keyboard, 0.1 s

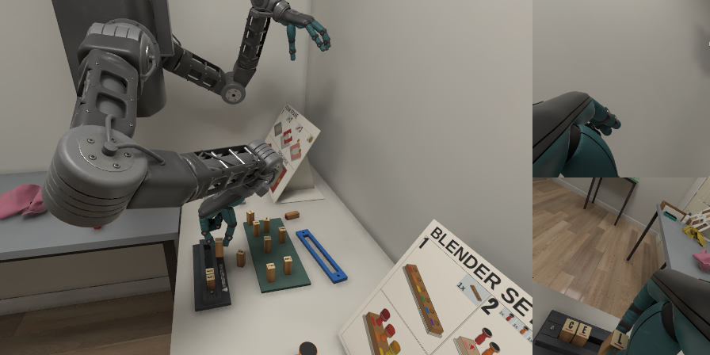R -113 450 570, -1 99 -10, -100 -1 -7, 7, tips 15 29 124, 16 56 125, 6 45 62, -10 43 55. L 131 64 1031, 34 94 -3, -74 29 61, 96, tips 15 12 123, 21 -106 124, 4 -106 125, -13 -107 122. Base. Camera 562, 0 44 90, 100 -1 0

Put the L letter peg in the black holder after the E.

R> a4 f7 s2 q2 j1 x7
